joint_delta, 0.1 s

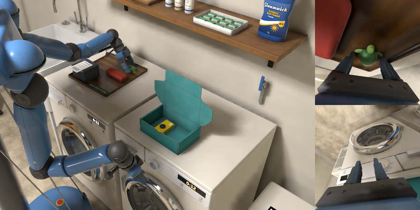R joints 34 -12 129 16 -98 -37, 388 -349 856, 40 6 -91, -14 99 0, 36. L joints 27 50 42 26 -82 -72, 704 425 876, 33 -32 -89, 69 72 0, 75. Torso joints 649. Base. Camera 32 -1122 1887, 39 69 -61, 88 -48 1

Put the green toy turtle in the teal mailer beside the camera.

L500499501500500501473 B500500500
